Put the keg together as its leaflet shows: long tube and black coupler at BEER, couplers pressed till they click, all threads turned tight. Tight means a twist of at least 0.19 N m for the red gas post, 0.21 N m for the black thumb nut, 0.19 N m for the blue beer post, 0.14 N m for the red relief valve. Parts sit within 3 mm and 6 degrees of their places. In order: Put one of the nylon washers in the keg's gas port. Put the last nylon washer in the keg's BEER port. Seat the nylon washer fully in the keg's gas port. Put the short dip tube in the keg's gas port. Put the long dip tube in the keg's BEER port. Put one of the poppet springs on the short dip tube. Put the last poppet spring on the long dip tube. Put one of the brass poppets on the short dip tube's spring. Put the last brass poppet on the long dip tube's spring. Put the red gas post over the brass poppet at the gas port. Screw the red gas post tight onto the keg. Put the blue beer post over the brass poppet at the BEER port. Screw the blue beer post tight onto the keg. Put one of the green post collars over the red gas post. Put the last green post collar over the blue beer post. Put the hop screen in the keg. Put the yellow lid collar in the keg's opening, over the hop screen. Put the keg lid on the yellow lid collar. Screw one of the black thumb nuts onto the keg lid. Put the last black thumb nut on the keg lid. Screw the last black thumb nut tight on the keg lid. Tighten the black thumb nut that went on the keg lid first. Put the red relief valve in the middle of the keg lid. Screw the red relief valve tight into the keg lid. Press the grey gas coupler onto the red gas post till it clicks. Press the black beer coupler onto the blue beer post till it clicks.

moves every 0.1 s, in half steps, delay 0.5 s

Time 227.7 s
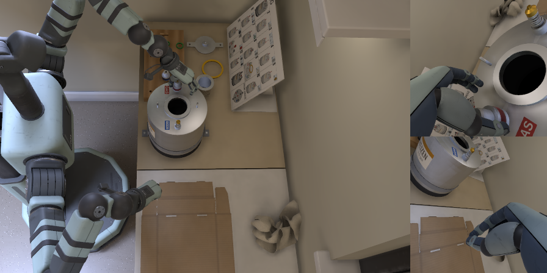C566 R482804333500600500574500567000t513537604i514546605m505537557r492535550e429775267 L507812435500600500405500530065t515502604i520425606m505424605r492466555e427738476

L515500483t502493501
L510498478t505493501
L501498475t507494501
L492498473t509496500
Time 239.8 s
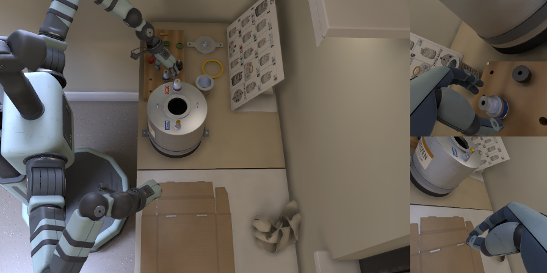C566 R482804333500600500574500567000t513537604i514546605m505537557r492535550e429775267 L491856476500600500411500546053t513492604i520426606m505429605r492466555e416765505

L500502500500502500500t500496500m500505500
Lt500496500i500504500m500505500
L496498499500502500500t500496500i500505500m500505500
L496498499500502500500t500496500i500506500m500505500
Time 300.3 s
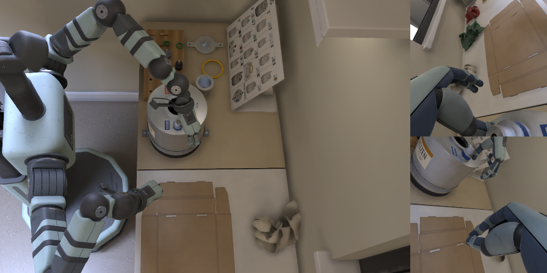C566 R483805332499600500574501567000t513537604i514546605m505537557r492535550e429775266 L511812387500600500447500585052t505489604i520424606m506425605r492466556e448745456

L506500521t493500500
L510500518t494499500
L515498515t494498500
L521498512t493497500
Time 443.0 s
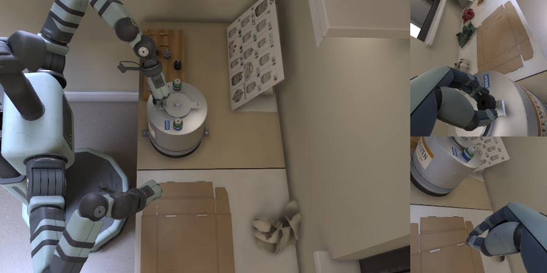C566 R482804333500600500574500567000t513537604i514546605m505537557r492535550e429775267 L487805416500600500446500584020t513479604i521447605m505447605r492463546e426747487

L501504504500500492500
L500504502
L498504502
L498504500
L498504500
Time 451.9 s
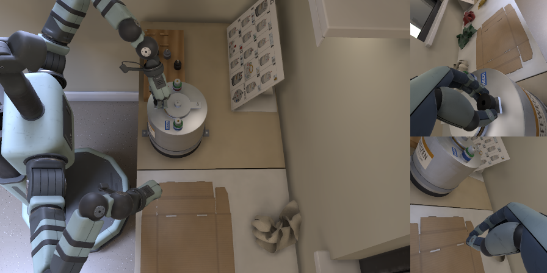C566 R482804333500600500574500567000t513537604i514546605m505537557r492535550e429775267 L487809416498600496447502585020t513479604i520447606m505446605r492463546e428750489

L498498500
Li499508497
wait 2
L498500500500514500500
L498502498500532500500
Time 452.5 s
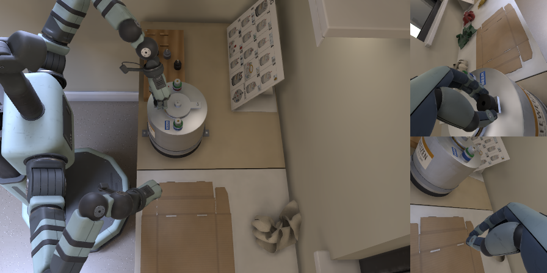C566 R482804333500600500574500567000t513537604i514546605m505537557r492535550e429775267 L487809416498600496447502585021t512480604i519447605m505447605r492463546e428750489

L498502498500550500500
L496502499500564500500
L496502499498578502500
L496500499498586502500
L494500499500590502500
L494500501500590500500
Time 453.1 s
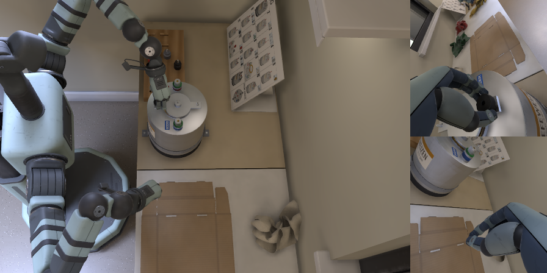C566 R482804333500600500574500567000t513537604i514546605m505537557r492535550e429775267 L487809416498600497461502592021t512480604i519447605m505447605r492463546e429750489

L494500501498588502500
L495500503498580502500
L495500503500550500500
hold
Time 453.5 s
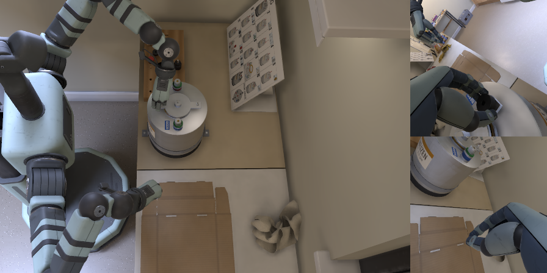C566 R483804333500600500574501567000t513537604i514546605m505537557r492535550e429775267 L487810416496600499527502596021t513480604i519447605m505447605r492463546e438748477

hold
hold
L496500501t501489497i500507498m500502499
Lt501496500i500502500m500501500
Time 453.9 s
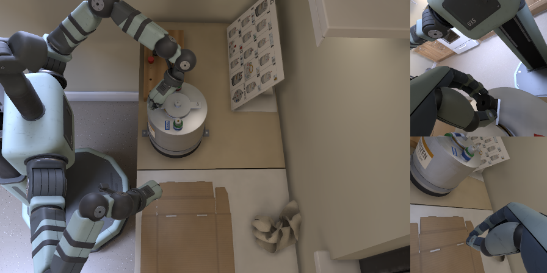C566 R483804332500600500574500567000t513537604i514546605m505537557r492535550e429775267 L486810416496600501573502568021t513480604i519447605m505447605r492463546e444744461

L494500499t501500500i500499500m500499500
L492500500t500501500
L491500498500500498500i500499500
L489498496499500496500t500499500i500498500m500498500
L489498494499500496500t501500500i500496500m500496500
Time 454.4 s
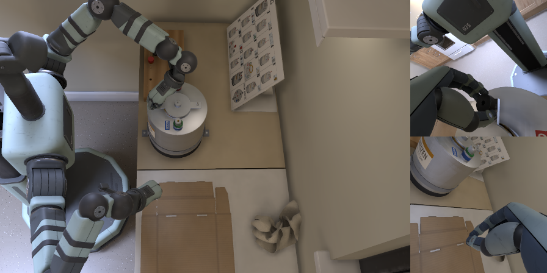C566 R483804333500600500574500567000t513537604i514546605m505537557r492535550e429775267 L486810416497600501574502567021t512480604i520446605m505446605r492463546e444744461

L489498494499500496500t501503499i500491500m500491500r500501503
L493498487t501504499i500490500m500490500r500502505
L498498480t501502499i500492500m500492500r500502506
L497500476r500502505
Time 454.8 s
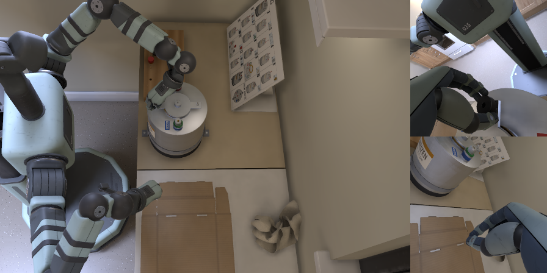C566 R483804333500600500574500567000t513537604i514546605m505537557r492535550e429775267 L485810416498600501574501567027t511485605i519445605m505445605r492463546e443743461

L489500478t500497500i501498500r500501504
L480500482t500495500
L471498490t501493500r500500502
L467498501t503491500
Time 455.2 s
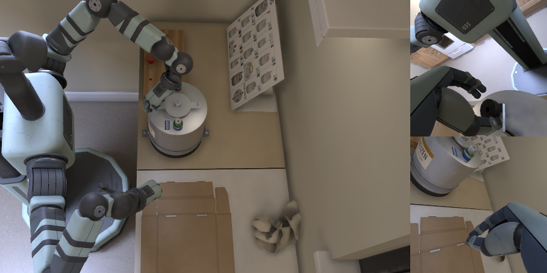C566 R482804333500600500574500567000t513537604i514546605m505537557r492535550e429775267 L484809414499600500574500567044t513493604i519436605m505436605r492465550e443743461

L469500510500498500500t507490501
L476500521t511491501
L484500530t513495501
L497502533t513501501
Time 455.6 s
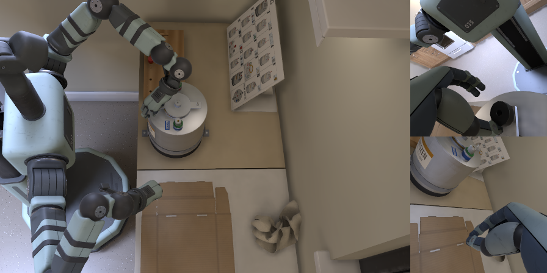C566 R483804332500600500574501567000t513537604i514546605m505537557r492535550e429775267 L482809409500600500575500567050t507496604i520434605m505434605r492466555e443743461

L510502531t509506501
L518500519t502506501
L520500508t496504500
L520500500t494502500
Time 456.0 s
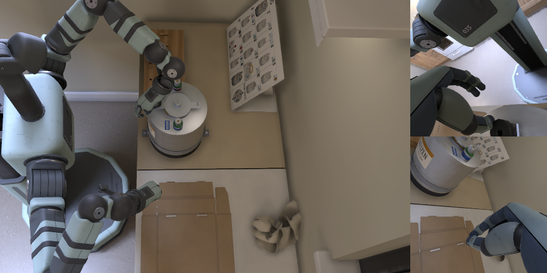C566 R482804332500600500574500567000t513537604i514546605m505537557r492535550e429775267 L478809411500600500575500566035t511481603i520434605m505434605r492466556e440741464

L519500494
L515498485t494501500
L510498478t493499500
L499500474t492497499
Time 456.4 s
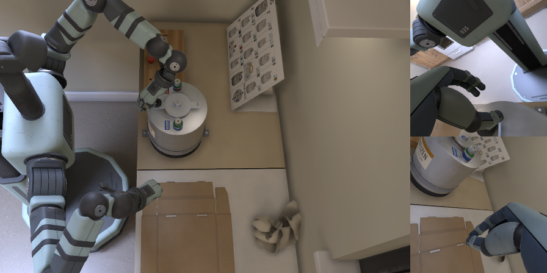C566 R483804333500600500574501567000t513537604i514546605m505537557r492535550e429775267 L481810416500600500574500567041t518487605i520434605m505434605r492466556e440742464

L488500474t493495499
L478498480t495493499
L471498490t499492500
L469498500t502492500
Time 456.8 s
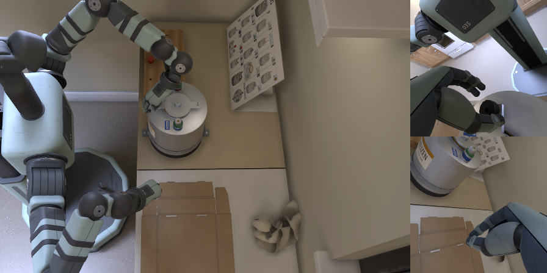C566 R482804333500600500574500567000t513537604i514546605m505537557r492535550e429775267 L484810414500600500574500567046t517492605i520434605m505434605r492466556e442743462

L471498510t505492500
L477500519t508494500
L485500528t510498501e492502520
L496502529t510502501
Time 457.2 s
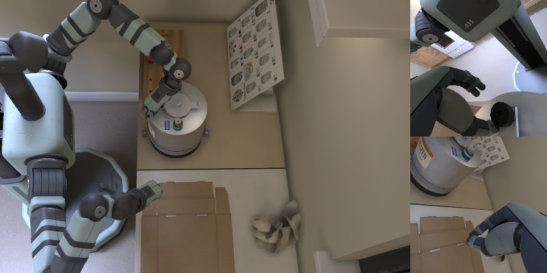C566 R483804332500600500574500567000t513537604i514546605m505537557r492535550e429775267 L482810409500600500574500567045t506491604i520434605m505434605r492466556e443743461

L508502529t508506502
L517502523t505509502
L523502512t502510501
L523500501t499509501
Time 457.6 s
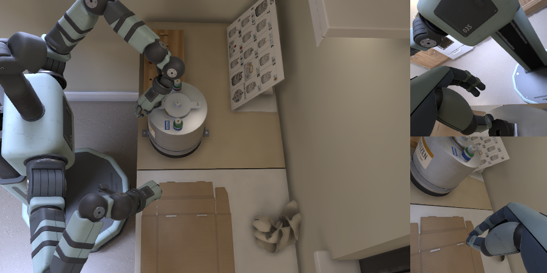C566 R482804332500600500574500567000t513537604i514546605m505537557r492535550e429775267 L478809410500600500575500567034t507480603i520434605m505434605r492466556e441742463

L519498492t497506500
L513498485t495504500
L506500480t495501499
L497500478t495498499
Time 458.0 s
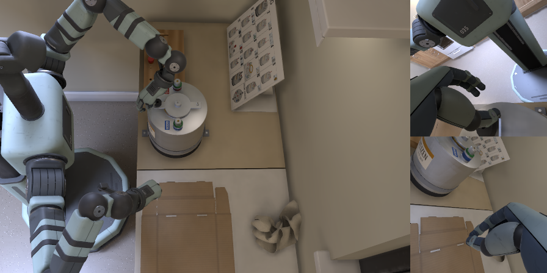C566 R482804333500600500574501567000t513537604i514546605m505537557r492535550e429775267 L481810416500600500574500567039t518485605i520434605m505434605r492466556e441742464

L489500478t494496500
L480498482t495493500
L473498487t497490500
L478498494t500487500
